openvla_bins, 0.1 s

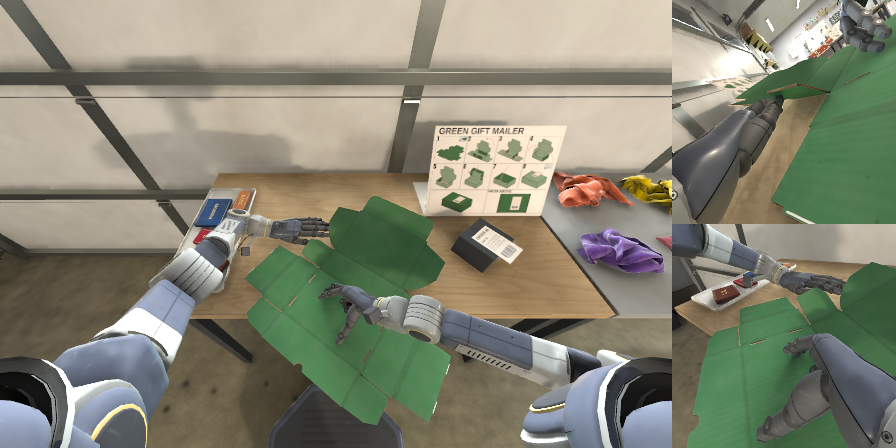R -11 235 590, -63 66 40, -34 -70 63, 96, tips 15 -12 123, 24 106 124, 6 110 125, -10 41 66, -22 39 60. L -95 76 795, 56 55 62, -83 38 41, 30, tips 54 -104 74, 27 -144 97, 3 -154 102, -18 -145 97, -40 -123 85. Base. Head 0 49. Camera 1401, 0 -66 -75

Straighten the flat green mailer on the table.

128 128 128 128 128 128 255 128 128 128 128 128 128 128 128 128 128 128 128 128 128 128 128 128 128 128 128 128 81 129 128 128 128 128 128 128 128 128 128 128 128 128 128 128 128 128 128 128 128
